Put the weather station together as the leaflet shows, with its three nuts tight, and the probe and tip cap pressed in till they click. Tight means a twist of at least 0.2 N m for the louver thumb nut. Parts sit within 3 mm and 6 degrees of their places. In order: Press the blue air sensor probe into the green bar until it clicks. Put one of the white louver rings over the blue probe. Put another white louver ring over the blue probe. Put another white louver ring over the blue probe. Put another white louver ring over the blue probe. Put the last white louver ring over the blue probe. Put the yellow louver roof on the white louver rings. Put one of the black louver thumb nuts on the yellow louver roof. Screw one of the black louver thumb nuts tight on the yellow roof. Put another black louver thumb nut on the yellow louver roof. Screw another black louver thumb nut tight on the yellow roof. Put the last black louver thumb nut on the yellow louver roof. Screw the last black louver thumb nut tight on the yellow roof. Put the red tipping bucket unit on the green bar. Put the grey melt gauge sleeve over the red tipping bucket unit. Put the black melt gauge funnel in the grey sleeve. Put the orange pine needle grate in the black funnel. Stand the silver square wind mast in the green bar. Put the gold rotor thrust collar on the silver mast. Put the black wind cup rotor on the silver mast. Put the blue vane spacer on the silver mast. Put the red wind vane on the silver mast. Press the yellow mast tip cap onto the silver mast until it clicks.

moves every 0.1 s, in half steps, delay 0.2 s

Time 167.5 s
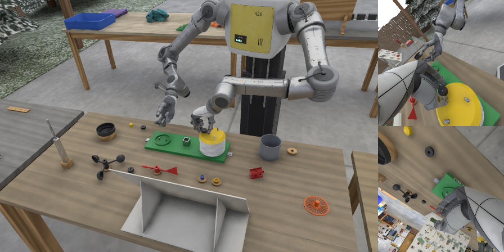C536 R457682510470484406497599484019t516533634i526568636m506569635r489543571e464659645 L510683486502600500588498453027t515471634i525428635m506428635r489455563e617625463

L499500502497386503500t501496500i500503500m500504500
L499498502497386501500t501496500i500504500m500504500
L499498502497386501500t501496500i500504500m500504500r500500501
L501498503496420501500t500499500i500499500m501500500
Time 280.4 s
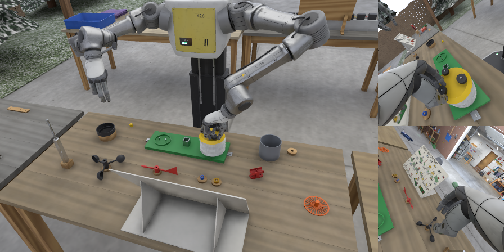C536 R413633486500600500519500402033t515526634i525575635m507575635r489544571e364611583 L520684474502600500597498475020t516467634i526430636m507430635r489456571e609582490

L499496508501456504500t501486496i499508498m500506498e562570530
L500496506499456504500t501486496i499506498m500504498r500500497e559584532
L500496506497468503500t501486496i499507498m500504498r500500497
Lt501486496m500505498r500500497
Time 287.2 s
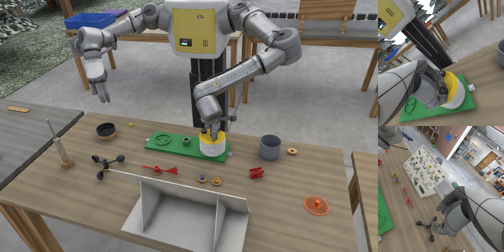C536 R412634486500600501519500402033t515526634i525575635m507575635r489544571e364611583 L519684474498600500483500402017t516467634i526433635m506434634r489454560e584592481

L506498502497614497500t500485496i499505499e437480492
L506496502497612497500t500492498i499503500m500501500
L506496502497612497500t500499500i500501500m500501500e467486498
L506498502498592499500t500501500i500500499m500500499
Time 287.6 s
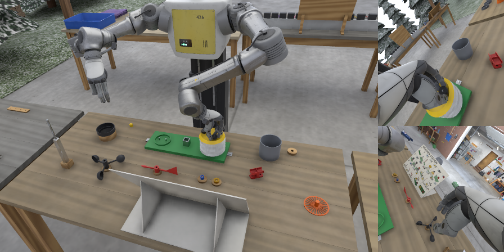C536 R412634486500600500519500402033t515526634i525575635m507575635r489544571e364612583 L519683474499600501416500446018t516467634i526432635m506434635r489454560e571590479

L504498501498550499500m500499500
Lt500500499i500499500m500498500
Lt500500499i500498500m500498500
Lt500501499i500497500m500497500
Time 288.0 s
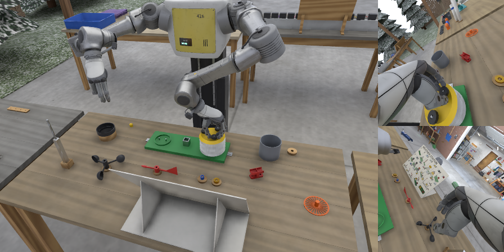C536 R413633486500600500519500402033t515526634i525575635m507575635r489544571e364611583 L520683475500600501400500495021t515470634i526432634m506434634r489454560e567588478

Li500498500
L502498501499496502500
L502498501499460502500m500498500r500501503
L502500501498416499500t500500501i500499501m500497501r500502506
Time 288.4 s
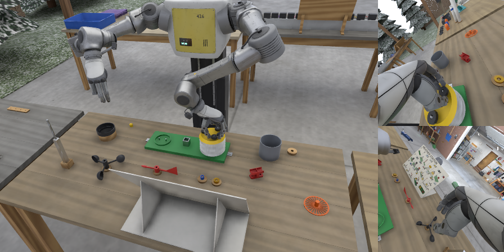C536 R412634486500600500519500402033t515526634i525575635m507575635r489544571e364611583 L520683475500600500400500495025t515471633i526429635m506431635r489454560e567588478

L502500501500392500500r500503507e513512500
L502498501500388500500i500499500r500502507
L502496501500388500500
L504498501501386503500r500500503e551510506
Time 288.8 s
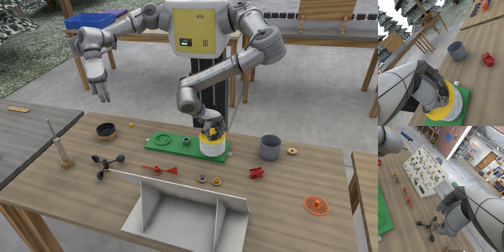C536 R412634486500600500519500402033t515526634i525575635m507575635r489544571e364611583 L520684474500600499420500440027t515471634i526428636m506428635r489456567e569590478

L504498501501386503500i500499500
Re501500496 L504498501499386502500e572498513
L502500501499388502500r500500501
L502498501501386503500e583486523
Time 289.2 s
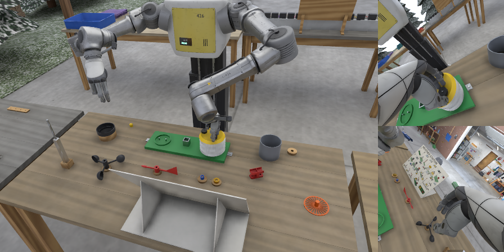C536 R413633486500600500519500402033t515526634i525575635m507575635r489544571e364611583 L520683475501600499490500401028t515471634i526427635m506428635r489457571e580591480

L502496501501386503500
L503498503499388502500t500498500m500502500e580470532
L503500503499394502500t501495500i500504500m500505500
L502498501497402503500t501495500m500505500e537442522
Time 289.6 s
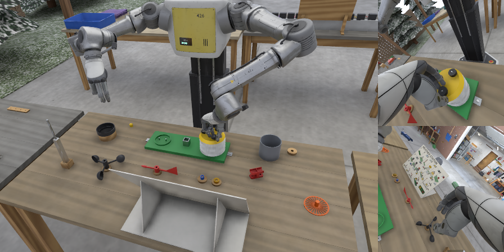C536 R413633486500600501519500402033t515526634i525575635m507575635r489544571e364611583 L520683474502600500566499424028t515471634i526427635m506428636r489457571e597587484

L499496502497420503500t501496500i500504500m500501499
L496496505499446504500t500499500i499500500m500502499e470430496
L493500508501466504500t500494498i499502499m500504498r500500499e419414484
L498498506501474503500t501488496i499505499m500507498r500500497e383400483
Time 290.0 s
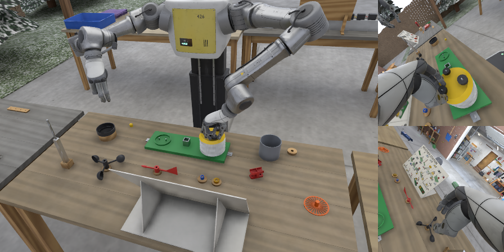C536 R413633486500600500518500402033t515526634i525575635m507575635r489544571e364611583 L520684474502600500598499479021t516467635i526430635m506430635r489457571e604575489

L501494503497474501500t502482494i499506498m500507497e390420490
L501494504498474499500t501484495r500500497
L501494504498474499500t501485496i499505499m500508497r500500497
L501494503499474497500t501485496r500500497e439474499
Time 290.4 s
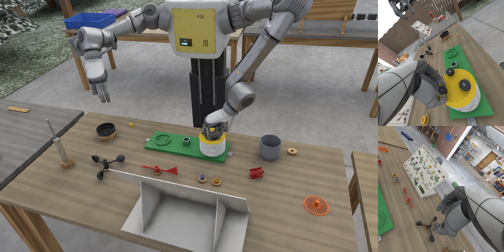C536 R413634486500600501519501402033t515526634i525575635m507575635r489544571e364611583 L520684474499600501600501499018t516467634i525432635m507433635r489457569e586558486

L501494503499478497500t501485496r500499497e462486500
L498496506500512500500t501486496r500499497
L496496507500552500500t501486496r500499497
L501498503500576500500t501485495r500499497e646614505
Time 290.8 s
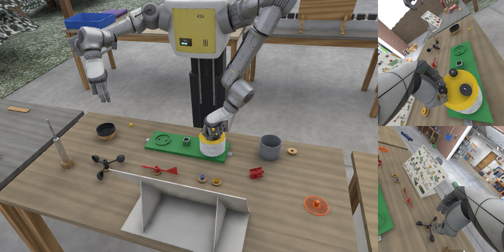C536 R413634486500600500519500402033t515526634i525575635m507575635r489544571e364611583 L520684475500600500599500514018t516467634i525432635m507432635r489456565e575552486

L504496499498592499500t501484495i500500499m500504498e622636506
L504494499499604502500t501484496r500499498
L502496501501610503500t501484496i500503499m500506498r500498499
L499496502502612501500t501485496i500505499m500508497e447564475
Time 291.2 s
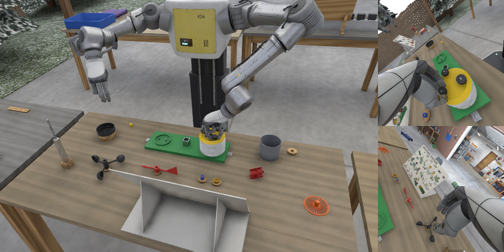C536 R413633486500600500518500402033t515526634i525575635m507575635r489544571e364611583 L520684475501600499590499457018t516467634i525433635m507433635r489455561e598570487

L499496504500614500500t501486496
L499496504500614500500t501486496e407530470
L501496504501614498500t501485496m499508497
L501496504499614497500t501486496i499504499e406510480
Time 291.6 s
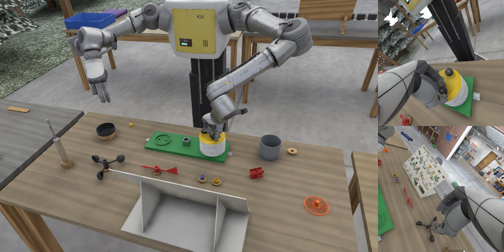C536 R413634486500600501519500402033t515526634i525575635m507575635r489544571e364611583 L520684474499600499531500405018t516467634i526433635m507433635r489453560e592585483

L501496504499614497500t501486496m500507497
L501496504499614497500t501486496i499503499m500505498e423502490
L501496504499614497500t501487496
L503496505499614497500t501490497i500502499m500504498e446488497
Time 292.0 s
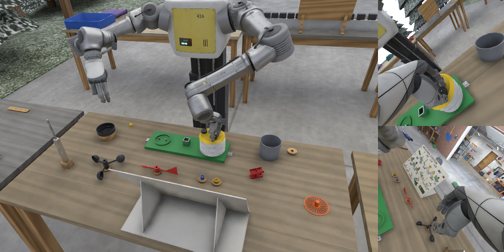C536 R413634486500600501519500402033t515526634i525575635m507575635r489544571e364611583 L520684474498600500452500412018t516467635i525433635m507434635r489453560e576588479

L503496503499614497500t500497500i500501500m500501500
L503496505498598499500t500501500i500499500m500499500
L503496503498522499500
L504498501496440499500t500501500m500499500e498508499
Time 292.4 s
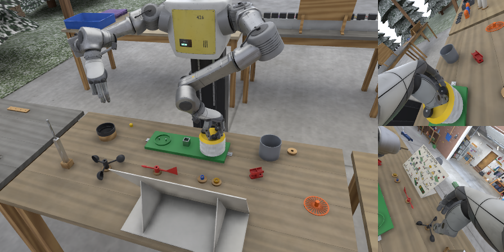C536 R412634486500600501519500402033t515526634i525575635m507575635r489544571e364611583 L520684474499600501403500475019t515468635i525432635m507433635r489453560e566586478

L503500499498398499500i500499500m500498500
L503500499500388500500t500502500i500497500m500496500
L504500499500386500500t500503499i500497500m500496500e542516501
L504498501500386500500i500499500e551508504
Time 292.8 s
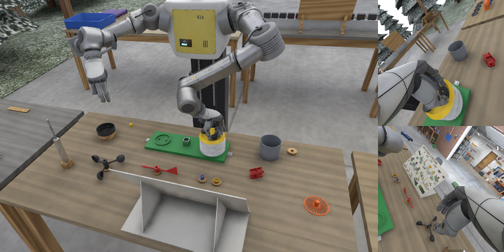C536 R412634486500600500519500402033t515526634i525575635m507575635r489544571e364612583 L520683475500600500421500438023t515470635i525431635m507432635r489453560e567586478

L503498503499388502500i500499500m500498500r500502505e561500507
L504500501501388503500t500499500r500503507
L504500499501386503500r500503507e580492518
L504498499499386502500i500499500r500501505
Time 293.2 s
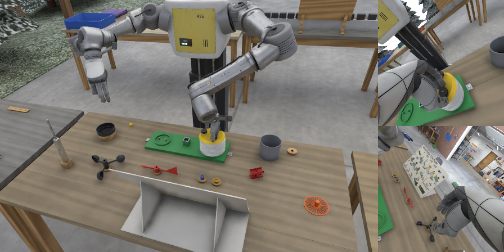C536 R413634486500600500519500402033t515526634i525575635m507575635r489544571e364611583 L520684475501600499491499400029t515473634i525429635m507428635r489455563e578587479

L504498501499388502500r500500504
L503498503499390502500t500498500m500501500e571468527
L503498503499396502500t501495500i500503500m500504500
L502498501497404501500e518432516
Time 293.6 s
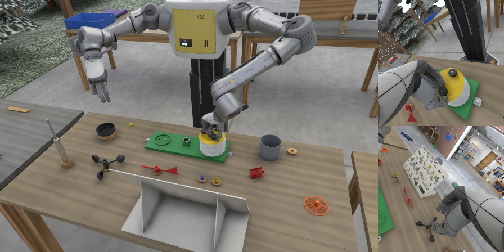C536 R413634486500600500519500402033t515526634i525575635m507575635r489544571e364611583 L520684474501600500567499426028t515472634i525428635m507427635r489456570e596584484

L499500504497416503500t501496500m500504500
L496498507499432504500i500503501m500499500
L498496508501444504500i500499500m500501499e365392490
L501494503499446502500t501491497i500502499m500503498r500500498e367418495
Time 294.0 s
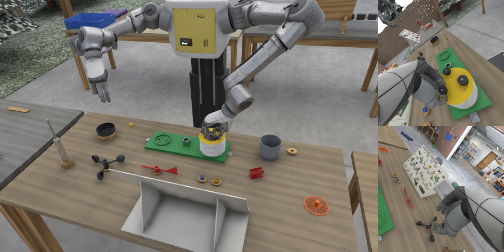C536 R413633486500600501518500402033t515526634i525575635m507575635r489544571e364611583 L520684474501600500598499483021t515468634i525430635m507431635r489456571e599569487

L504494499496454499500t501485495i499504498m500507498r500500497e408456500
L504496501497474497500t501484495i499505499r500500497
Lt501485496m500506498r500500497
Lt501486496i499505499r500500497
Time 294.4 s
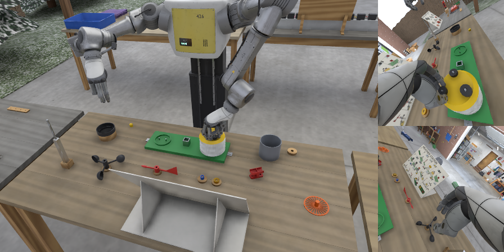C536 R412634486500600501519500402033t515526634i525575635m507575635r489544571e364611583 L520684474499600501598500518018t516466634i525432634m507432634r489456569e576552486

Lt501486496i499506498m500507498r500500497
Lt501486496r500499497
Lt501486496r500499497
Lt501486496r500499497
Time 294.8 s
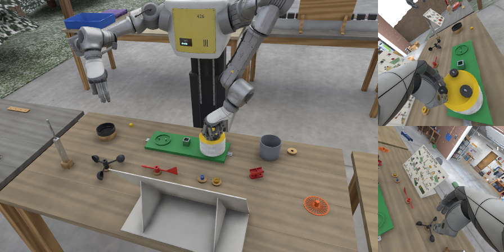C536 R413634486500600500519500402033t515526634i525575635m507575635r489544571e364611583 L520684474500600500598500519018t516466634i525432635m507432635r489456565e573551486

L501496504t501485496r500499497
Lt501485496
Lt501485496i500505499r500499499
Lt501485495
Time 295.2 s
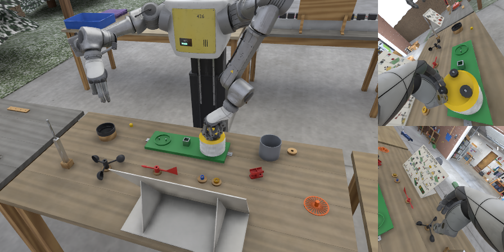C536 R413634486500600500519500402033t515526634i525575635m507575635r489544571e364611583 L520684474500600500598500519018t516466634i525432634m507433635r489454561e573551486

L501496504500502500500t501486495
L498496506500524500500t501486496
L498498508502550501500t500486496i499504499
L498498506502566501500t501485495e652606503
L504498501498578499500t501484495i499500500m500504498e641638506
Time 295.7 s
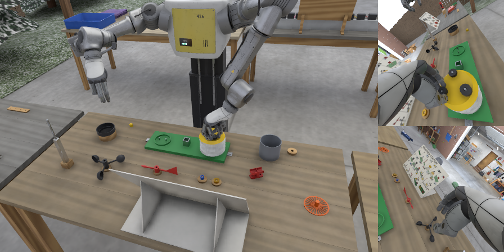C536 R412634486500600500519500402033t515526634i525575635m507575635r489544571e364611583 L519684475500600500600500507018t516468634i525434634m507434635r489454560e576552486

L506496500497590501500t501484496e591636504
L502496501501602503500t501484496i500502500
L497496501503608503500t500486496i500504499m500508497e469580479
L497496501502612501500t500486496
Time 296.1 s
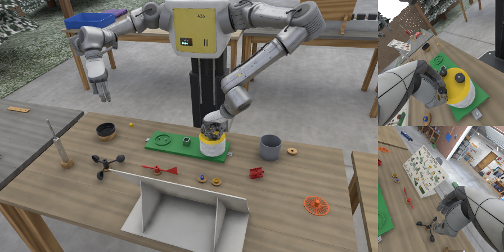C536 R413633486500600500518500402033t515526634i525575635m507575635r489544571e364611583 L520684475501600499586498450017t516466634i525433635m507431635r489454560e600574487

L499496504500614500500t500487496e415536470
L499496504500614500500t500487496i499503499m499507497e406526472
L498496506501614498500t500488496e404516477
L499496504501614498500t500487496i500502499m500506498
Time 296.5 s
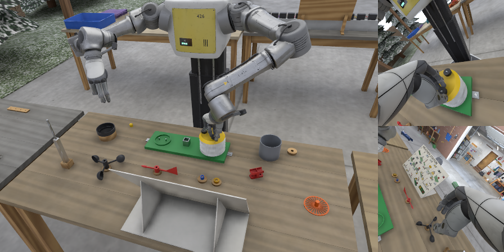C536 R413634486500600501519500402033t515526634i525575635m507575635r489544571e364611583 L520684474499600499523500403017t516467634i525435634m507432635r489454560e591587482

L498496506501614498500t501486496e418504488
L498496506499614497500t501484496i500502499m500506498
L498496506499614497500t501484495e439494495
L500496506498614499500t500491498i499502500m500504499
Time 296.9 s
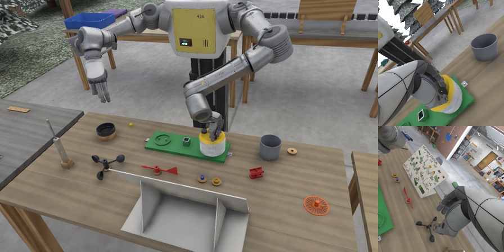C536 R413634486500600501519501402033t515526634i525575635m507575635r489544571e364611583 L520684474499600500445500417018t516467634i525435634m507433635r489454560e575589479

L500496506498614499500t500499500i500501500m500501500e471490499
L500496506499572497500t500501500i500500499m500500499
L502496507501486498500t500501500i500499500m500499500
L503498505500418500500t500501500m500499500e506510500
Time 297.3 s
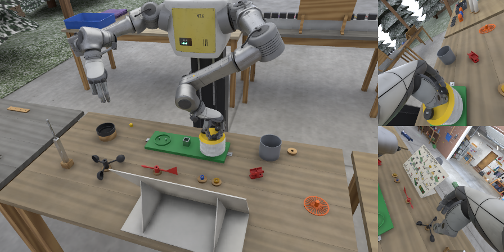C536 R413634486500600501519500402033t515526634i525575635m507575635r489544571e364611583 L520684474499600500402499481019t515468635i526434635m507432635r489454560e567586478

L502500501500392500500i499500500m500498500
L503500499500388500500t500502499i500498499m500497499
L504500501500388500500m500497500e546512502
L504498501499386502500
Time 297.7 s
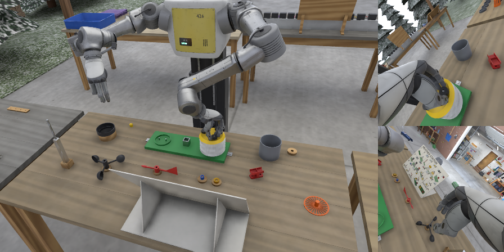C536 R412634486500600500519500402033t515526634i525575635m507575635r489544571e364611583 L520683475500600500427500432023t515470635i525432634m507431635r489454560e568587478

L504498501499386502500i500501500e568498510
L504498501501388503500i500499501m500499500r500502504
L504498501501388503500i500498501r500501506e582490520
L504500501499386502500i500498501r500501506
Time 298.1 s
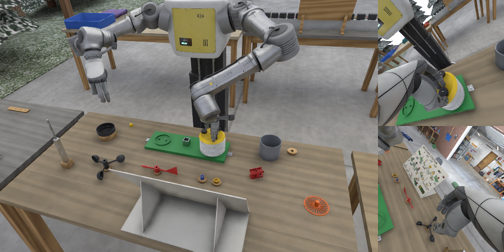C536 R413633486500600500519500402033t515526634i525575635m507575635r489544571e364611583 L520683475501600499500499400026t515472634i525431634m507428635r489454561e581588480

L502498501499386502500r500501504e577472527
L502496501499392504500t500498501i500501501m500503501r500501505
L502496501499402504500t501496500i500504500m500504500e541452522
L501500503497412501500t501496500i500504500m500505500
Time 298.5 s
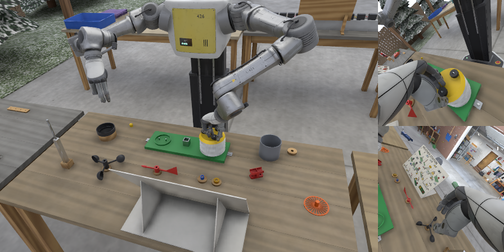C536 R413634486500600500519500402033t515526634i525575635m507575635r489544571e364611583 L520684475502600500573499432028t515472634i525429635m507427635r489456568e597584485

L499500504497428501500t501495500i500504500m500504500
L497498510501444504500i500499500m499500500
L499496508501454504500t500497499i500501499m500502499e365396490
L504494501497456501500t501489497i499504499m500503498r500500498e367418495
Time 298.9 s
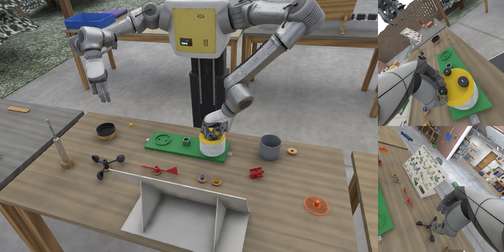C536 R413633486500600501518500402033t515526634i525575635m507575635r489544571e364611583 L520684475501600501599499484021t515469635i526432636m507432636r489456571e598569487

L503494499496458499500t502483495i499507498m500507497r500500497e408454500
L501496503497488497500t501484495r500500497e484494499
L501498504499532497500t501484495i499507498m500507498r500500497
L500498506500560500500t501484495r500500497
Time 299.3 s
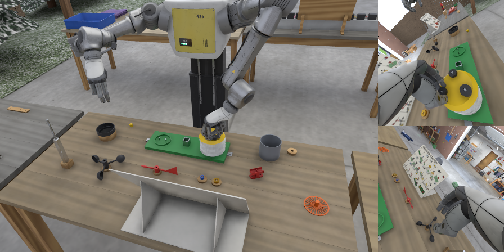C536 R412634486500600501519500402033t515526634i525575635m507575635r489544571e364611583 L519684475499600501599501514018t515468634i525434635m507433635r489456569e576552486

L503498503500570500500t501483495i499504499m500505498r500500497
L506496500498574499500t501483496i500502500m500504499r500499497e605634507
L506496500497578501500t501483495r500499497
L499498502499586502500t501486496i499507498m500507498r500499497e490574486
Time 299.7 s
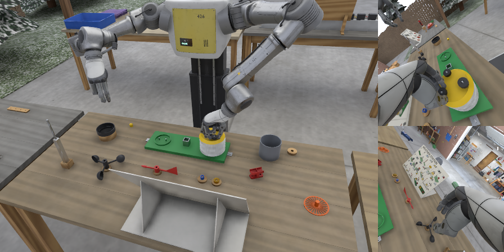C536 R413633486500600500519500402033t515526634i525575635m507575635r489544571e364611583 L520684475501600501596499472017t516468634i525435635m507434635r489456565e596567487

L497498503502600501500t500488496i499506498r500499497
L499498504502610501500t500489497m500507498e424544469
L499498504502614501500t500489497i499504499m500505498r500499499
L499498504501614498500t500489497i499503499e402524472
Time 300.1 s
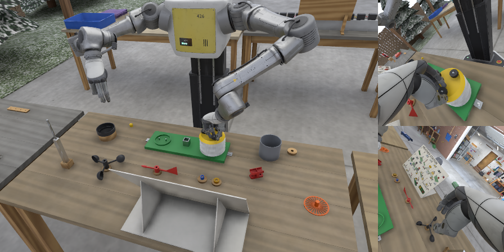C536 R413634486500600500519500402033t515526634i525575635m507575635r489544571e364611583 L520684474500600500558500419017t516467634i526435635m507433635r489454561e598584485

L499498504499614497500t500489497m500504498e402514477
L499498504499614497500t500489497
L499498504499614497500t500489497e418502488
L498498506499614497500t500489497
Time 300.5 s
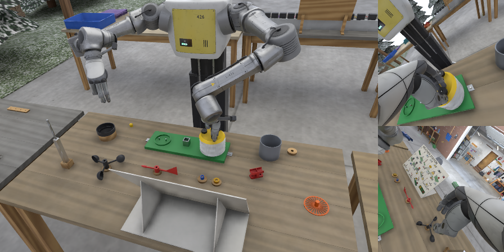C536 R413634486500600501519500402033t515526634i525575635m507575635r489544571e364611583 L520684474499600500481500402018t516468634i526435635m507433635r489454560e582588480

L498498506498614499500t500488497e441490495
L500498506498614499500t500494498i499502499m500502499
L501496504499614497500t500501500i500501500m500501500
L500498506501590498500i500499500m500499500
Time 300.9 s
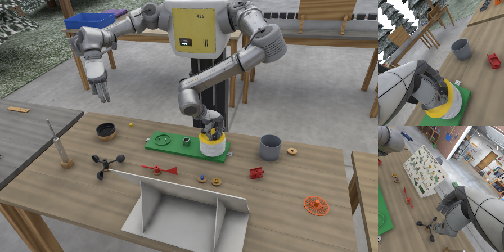C536 R413634486500600501519500402033t515526634i525575635m507575635r489544571e364611583 L520684474499600500415499447018t516468634i526435635m507433635r489454560e569588478

L500498506500546500500t500501500
Lt500501500m500499500
Lt500501500i500500499m500498500
Lt499503500i500497500m500496500
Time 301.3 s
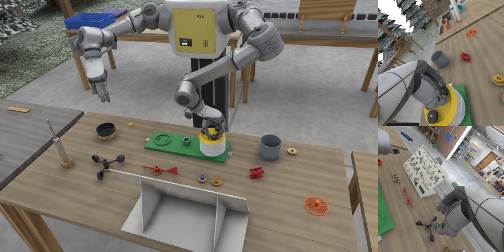C536 R413633486500600500519500402033t515526634i525575635m507575635r489544571e364611583 L520683475500600501400500495021t515470634i526432635m507432635r489454560e566586478

hold
Lt500502500i499498500
L504500501i500498500m500499500r500502504
Lt500499500i500498500m500499500r500503507
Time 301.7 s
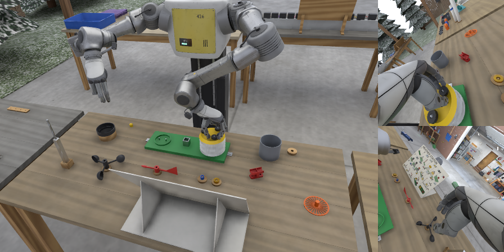C536 R412634486500600500519500402033t515526634i525575635m507575635r489544571e364611583 L520684475500600500400500495027t515472634i526430635m507428635r489454560e566586478

Lr500502507
Lr500501506
hold
L504498501500492500500r500500503
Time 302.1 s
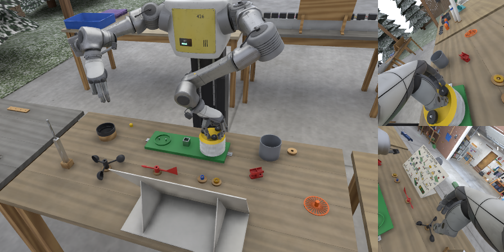C536 R412634486500600500519500402033t515526634i525575635m507575635r489544571e364611583 L520684475500600500400500495028t515472634i526427635m507427635r489457568e566586478

L504498501500454500500e498506499
L502498501500414500500
L500500500500392500500e513514500
L501502503500388500500
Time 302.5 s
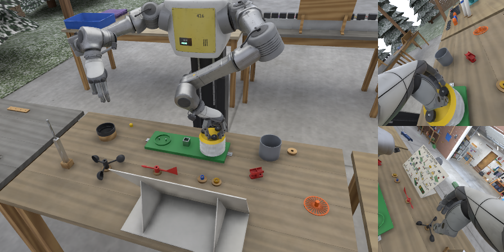C536 R412633486500600500519500402033t515526634i525575635m507575635r489544571e364611583 L520683475500600500404500474028t515472634i526427635m507427635r489457571e566587478

Re500502494 L502498501500388500500e541510503
L503498503499388502500
L504496501499386502500e566502509
L504496501501386503500
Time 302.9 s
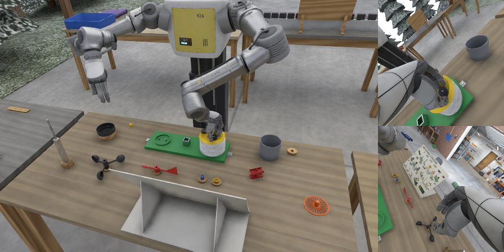C536 R412634486500600500519500402033t515526634i525575635m507575635r489544571e364610583 L520684475501600499452500412028t515472634i526427635m507427635r489457571e572589479

L502498501501388503500e580494520
L502498501501388503500
L502498501499386502500e580478526
L503498503499388502500t500498500i500501500m500501500
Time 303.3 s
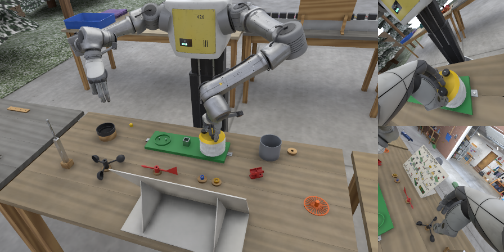C536 R413634486500600500519500402033t515526634i525575635m507575635r489544571e364611583 L520684474501600499532499405028t515472634i526427635m507427635r489457571e588588481

L501498503499398504500t501495500i500504500m500505500e555454526
L501498503499406504500i500504500
L499498502499420502500t501496500i500504500m500505500
L496498507499440504500t500499499i499500499m500501499
